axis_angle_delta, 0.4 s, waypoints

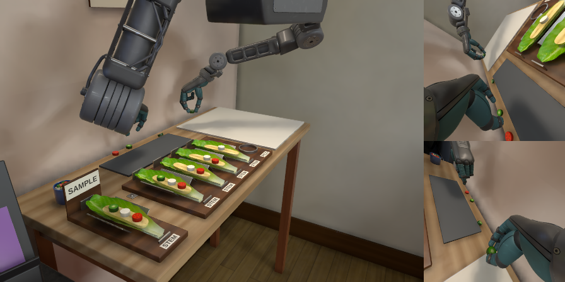R 448 -234 100, 1 1 -100, 73 68 1, 15, tips 16 28 125, 23 59 126, 6 58 126, -10 41 60. L 433 78 95, 34 5 -94, -15 99 0, 21, tips 15 -21 125, 15 -72 125, 6 -43 74, -10 -40 66. Base. Camera -430 745 479, 57 -73 -37, -78 -62 2

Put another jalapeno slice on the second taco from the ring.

right position: -7.1 7.2 -0.1; rotation: -0.03 0.01 1.00 13.6; gripper: 0.0; thumb: 0.2 0.9 -0.2; index: -0.1 -0.4 -0.1; middle: 0.0 -0.4 -0.2; ring: 0.0 0.0 -0.1
left position: 5.0 3.5 -0.1; rotation: 0.21 -0.96 0.19 0.1; gripper: 2.1; thumb: 0.0 0.0 0.0; index: 0.0 0.0 0.0; middle: 0.0 -0.1 0.0; ring: 0.0 0.0 0.0
